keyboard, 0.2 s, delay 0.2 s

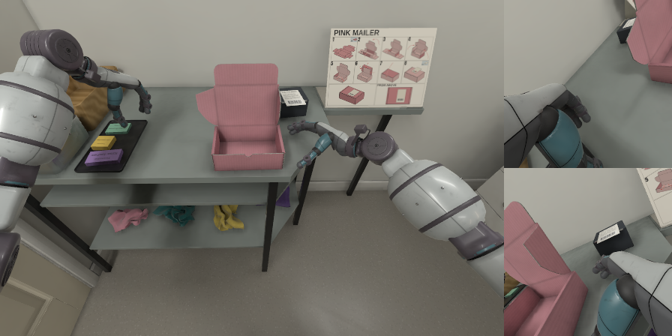R 140 495 583, -89 46 -3, -4 -1 100, 119, tips 24 -32 141, 30 147 142, 5 148 143. L -375 406 632, -3 100 -1, -43 -2 -90, 69, tips 21 -13 153, 29 -103 155, 6 -103 154. Base. Head 0 46. Camera 527, 0 72 70, 100 0 0

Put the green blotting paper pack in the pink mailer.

L> a31 f14 w22 q8 l1 x1
